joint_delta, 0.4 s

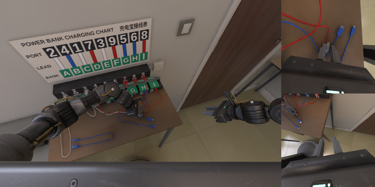R joints 60 77 -99 121 -21 -17 71, 421 -350 163, 43 40 -81, 68 -73 0, 27. L joints 42 13 -64 74 -63 -27 34, 468 2 24, -1 -44 -90, -100 1 0, 16. Torso joints 937. Base. Head 0 56. Camera 121 -1 770, 56 0 -83, 0 -100 0

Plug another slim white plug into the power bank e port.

R500500500500500501500500 L497502498493509503489500 B500500500
